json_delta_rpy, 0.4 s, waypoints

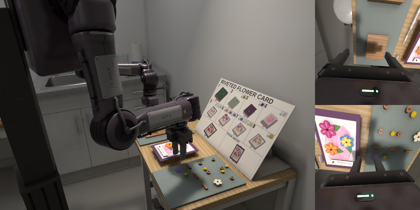R 357 -191 62, 0 0 -100, -10 -100 0, 37. L 457 125 88, 0 0 -100, -31 -95 0, 110. Base. Camera -127 -729 567, 55 75 -37, 79 -61 -6

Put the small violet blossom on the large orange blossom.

{"right": {"position": {"x": -22.9, "y": -24.8, "z": -17.3}, "rotation": {"roll": 0.1, "pitch": 0.0, "yaw": 5.4}}, "left": {"position": {"x": 0.5, "y": -1.2, "z": -0.2}, "rotation": {"roll": 0.1, "pitch": 0.0, "yaw": 0.0}}}
